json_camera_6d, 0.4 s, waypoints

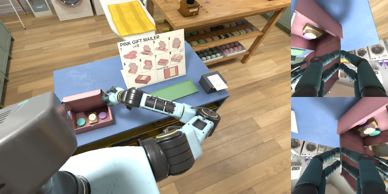R -194 -7 817, -66 -5 75, -54 73 -42, 0, tips 18 -4 130, 19 9 128, -19 10 127, -19 -3 129. L -414 54 776, 26 -27 93, -92 -36 15, 0, tips 18 7 131, 19 -6 130, -19 -7 130, -19 6 130. Base. Camera 1627, 2 -56 -83
{"right": {"position": [-0.194, -0.007, 0.817], "rotation": [0.523, 0.680, 0.514, -0.536, 0.731, -0.422], "gripper": 0.000, "thumb": [0.018, -0.004, 0.130], "index": [0.019, 0.009, 0.128], "middle": [-0.019, 0.010, 0.127], "ring": [-0.019, -0.003, 0.129]}, "left": {"position": [-0.414, 0.054, 0.776], "rotation": [-0.294, 0.893, 0.341, -0.921, -0.361, 0.149], "gripper": 0.000, "thumb": [0.018, 0.007, 0.131], "index": [0.019, -0.006, 0.130], "middle": [-0.019, -0.007, 0.130], "ring": [-0.019, 0.006, 0.130]}, "base": [0.000, 0.000, 0.000]}

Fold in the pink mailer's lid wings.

{"right": {"position": [-0.213, 0.008, 0.809], "rotation": [0.155, 0.890, 0.428, -0.949, 0.255, -0.187], "gripper": 0.000, "thumb": [0.018, 0.013, 0.119], "index": [0.019, -0.013, 0.115], "middle": [-0.019, -0.009, 0.117], "ring": [-0.019, 0.021, 0.112]}, "left": {"position": [-0.391, 0.054, 0.776], "rotation": [0.137, 0.897, 0.421, -0.956, 0.231, -0.182], "gripper": 0.000, "thumb": [0.019, -0.014, 0.118], "index": [0.019, 0.021, 0.113], "middle": [-0.019, 0.020, 0.113], "ring": [-0.019, -0.020, 0.113]}, "base": [0.000, 0.001, 0.000]}
